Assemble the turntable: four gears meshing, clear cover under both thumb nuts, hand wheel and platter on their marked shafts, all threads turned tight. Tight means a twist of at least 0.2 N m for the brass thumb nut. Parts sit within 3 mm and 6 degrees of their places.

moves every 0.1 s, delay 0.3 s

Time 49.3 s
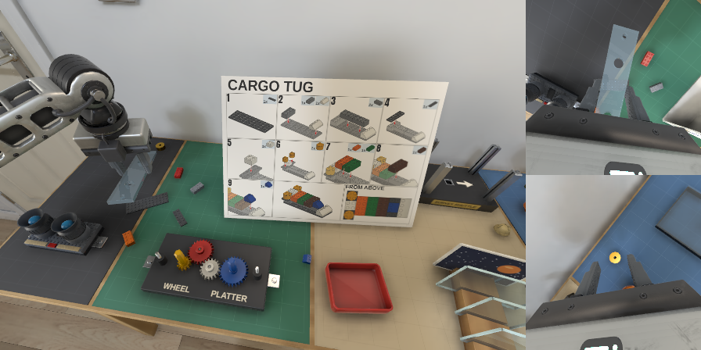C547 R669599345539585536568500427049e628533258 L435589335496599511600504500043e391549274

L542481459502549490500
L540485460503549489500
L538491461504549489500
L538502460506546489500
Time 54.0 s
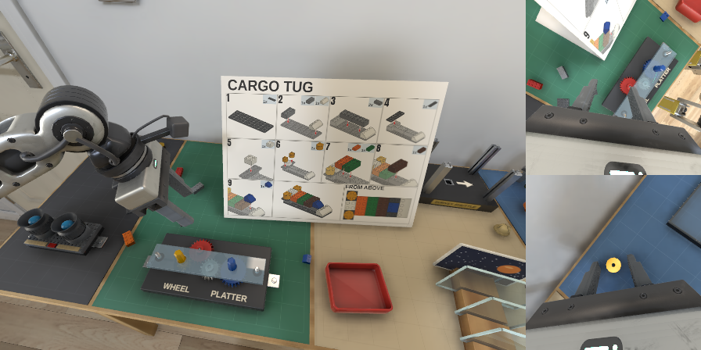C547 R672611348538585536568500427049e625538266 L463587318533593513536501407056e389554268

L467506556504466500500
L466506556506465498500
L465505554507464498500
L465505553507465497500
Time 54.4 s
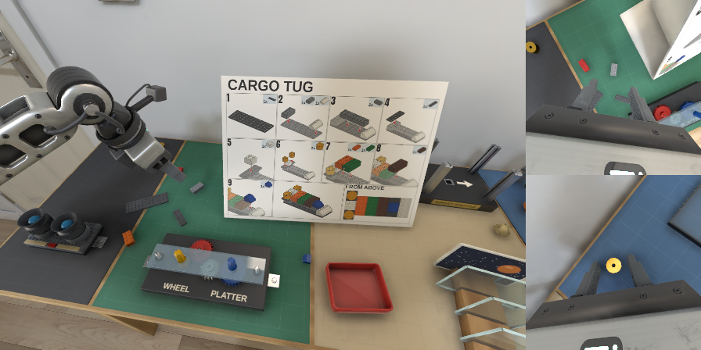C547 R672611348539585536568500427049e625538266 L449589343520593531578504438056e392554272

L465505551508467497500
L466506548508471497500
L473507539507477497500
L481510528505483498500
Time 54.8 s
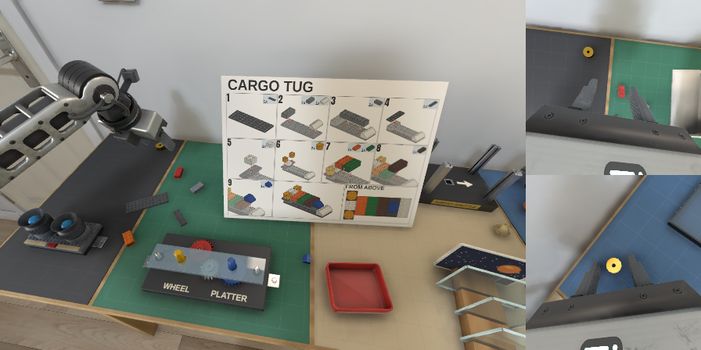C547 R672611348539585536568500427049e625538266 L433591366503589546599503487056e398555278

L489514518503491499500
L495516511
L499512505
hold
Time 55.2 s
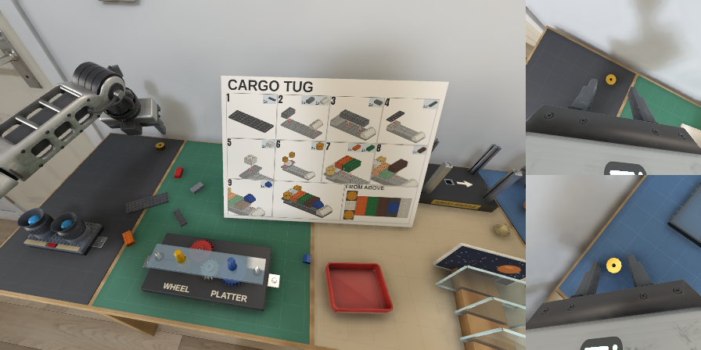C547 R672611348539585536568500427049e625538266 L423595380493585552599499514056e405556283

hold
hold
R500500500500500500460
R500500500500500500460
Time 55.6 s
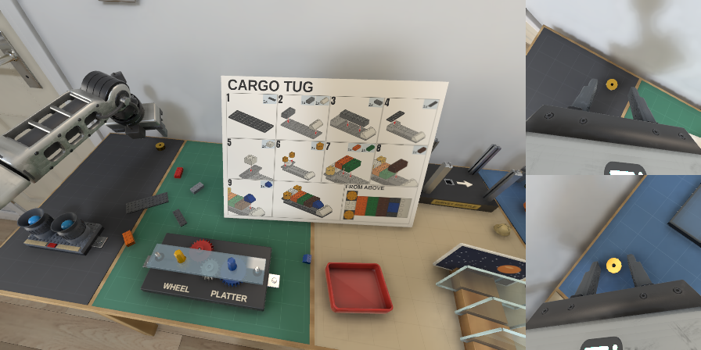C547 R672611348539585536568500427049e625538266 L423598381493585552599500514056e406557283

R500500500500500500466
hold
hold
hold
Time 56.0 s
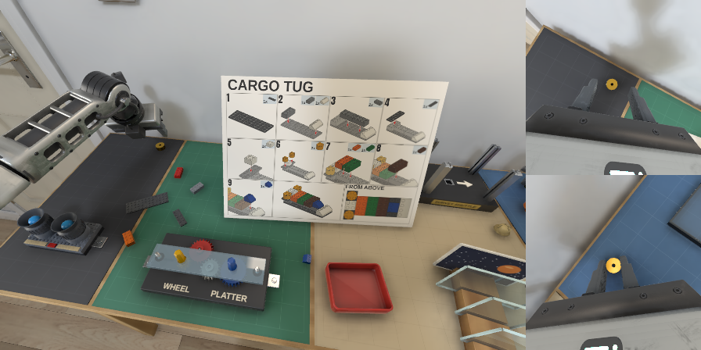C547 R672611348539585536568500427024e625538266 L423598381493585552599500514056e406557283

R499488500
R496474500
R484461502499496500500
R470454503499491500500
R460453504499487500500
R455455504498484501500
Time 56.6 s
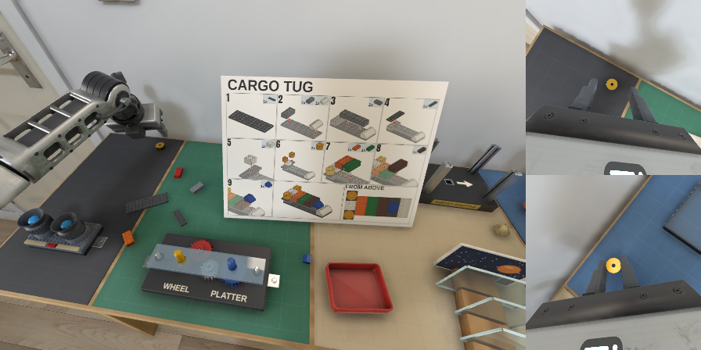C547 R669601348538585537570500428024e627534262 L423598381493585552599500514056e406557283

R452458503498483501500
R449461501498483501500
R446464498498483501500
R445468494498483501500
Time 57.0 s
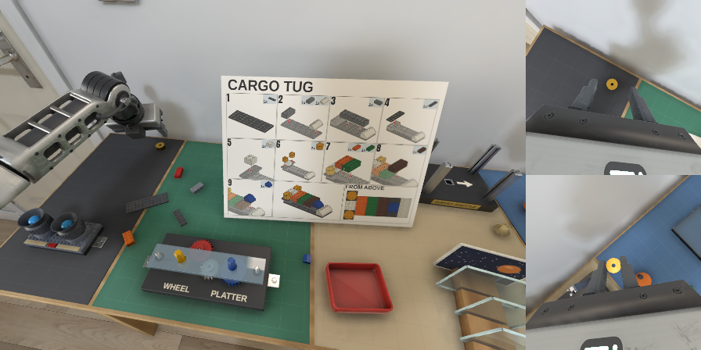C547 R650581349529586542584499446024e629528254 L423599381493585552599500514056e406557283

R442474490498483502500
R440478487498482501500
R439480486498481501500
R438480488498480501500
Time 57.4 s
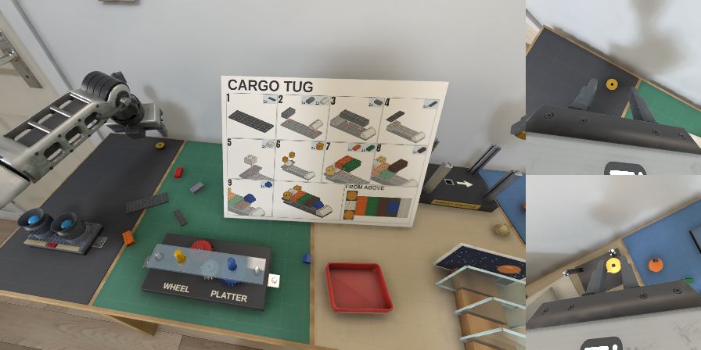C547 R626567346516587546595499469024e630526250 L423598381493585552599500514056e406557283

R438479494499477501500
R437479499499474501500
R436486496498473502500
R436495490499473501500e495502522
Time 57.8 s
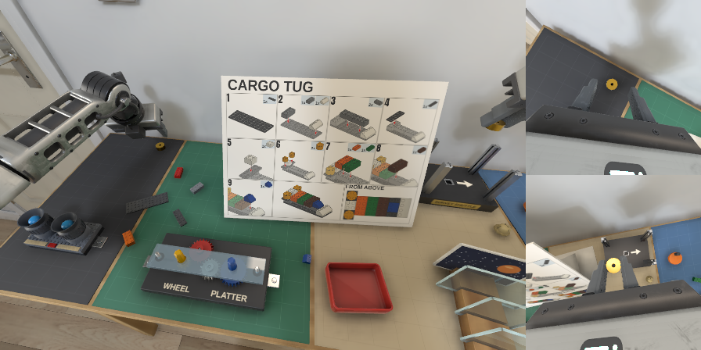C547 R599557341502588547600498499024e629526253 L423598381493585552599500514056e406557283

R438505483500474501500e496501516
R440514478499475501500e497501514
R443520475499476501500
R444522473500476502500
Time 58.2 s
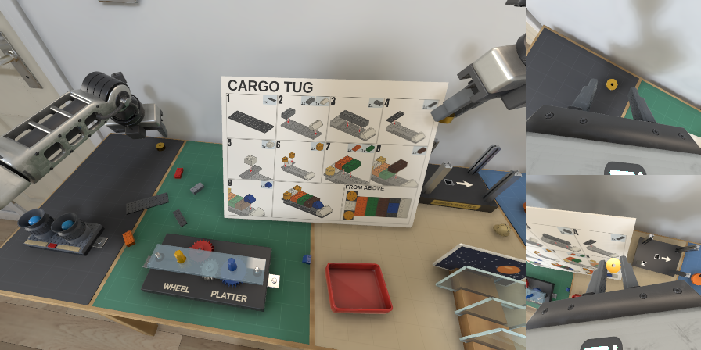C547 R571555336483589542592499539024e627528262 L423599381493585552599500514056e406557283

R445524472500475502500
R446525473500475502500
R446526475500474502500
R447526475501473502500e482514530
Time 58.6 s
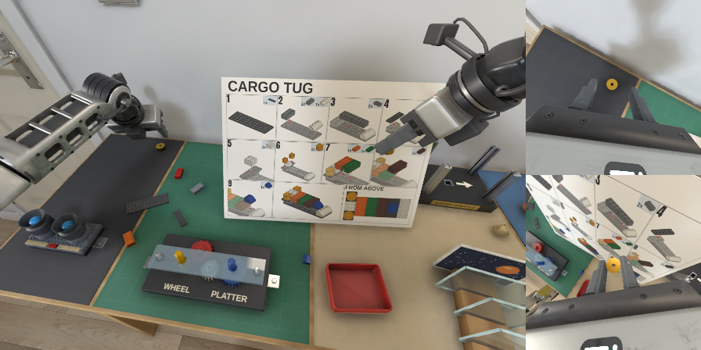C547 R546565324467589532571501571024e624531270 L423599381493585552599500514056e406557283

R450527471501474502500
R453526466501474502500
R457525460501474503500
R463524457501476503500
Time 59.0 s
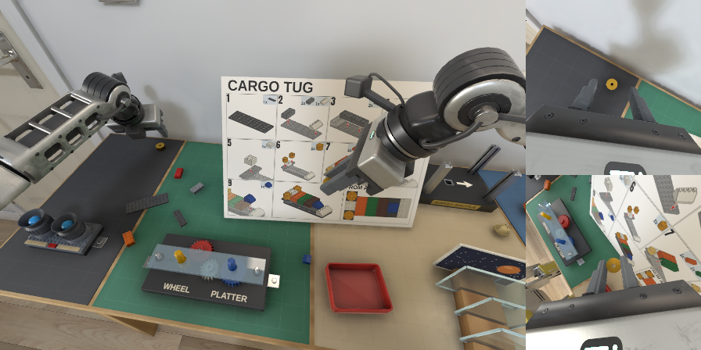C547 R523576312455587517537501593024e616537282 L423599381493585552599500513056e406557283

R472520464501481502500
R480518474500486502500
R488518484500492501500
R495517492
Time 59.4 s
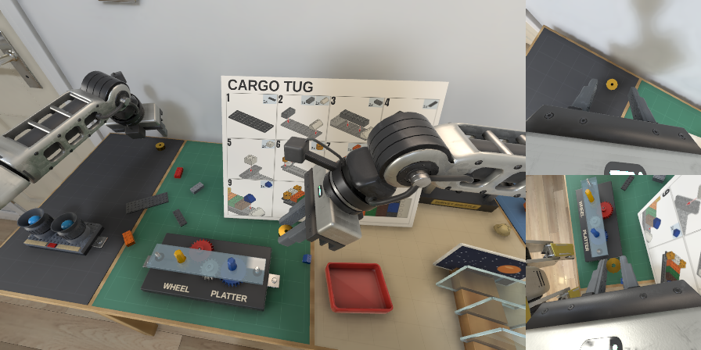C547 R506587295448586501502500600024e606547291 L423598381493585552599500514056e406557283

R499511497
hold
hold
hold
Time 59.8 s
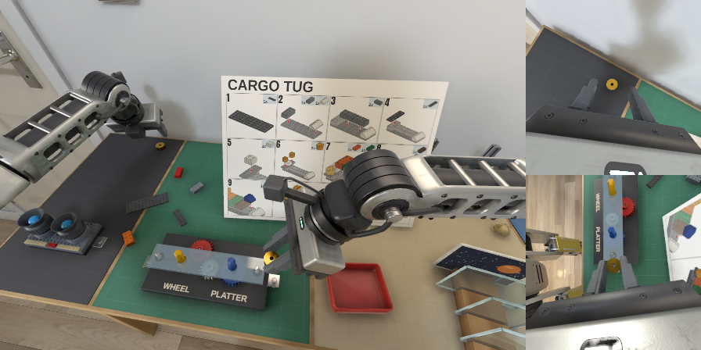C547 R503594290448585497495500600024e604552291 L423598381493585552599500514056e406557283

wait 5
R489500499
R480502498499500501500e482506513
R484507498e485506509
R494511499
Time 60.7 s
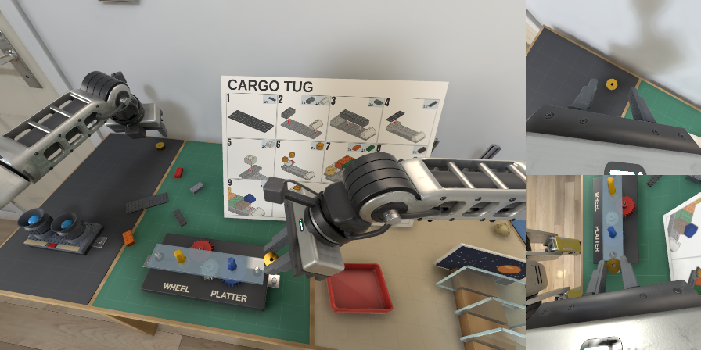C547 R501594290448585497495500600024e602552293 L423598381493585552599500514056e406557283

R499512500
R500511500
R500507500
R500502500
